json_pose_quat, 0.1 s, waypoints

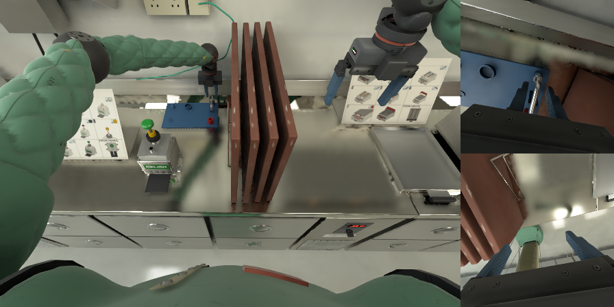R 508 -271 1345, 0 0 -100, 0 -100 0, 110. L 988 114 964, 0 0 -100, 3 -100 0, 35. Base. Camera 139 -2 1649, 58 2 -82, 2 -100 0
{"right": {"position": [0.508, -0.271, 1.345], "rotation": [0.001, -1.000, -0.001, 0.001], "gripper": 0.110}, "left": {"position": [0.988, 0.114, 0.964], "rotation": [0.000, 1.000, 0.013, -0.001], "gripper": 0.035}, "base": [0.000, 0.000, 0.000]}

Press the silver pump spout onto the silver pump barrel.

{"right": {"rotation": [0.000, -1.000, -0.001, 0.001]}, "left": {"position": [0.988, 0.114, 0.943], "rotation": [0.000, 1.000, 0.013, 0.000]}, "base": [0.000, -0.001, 0.000]}
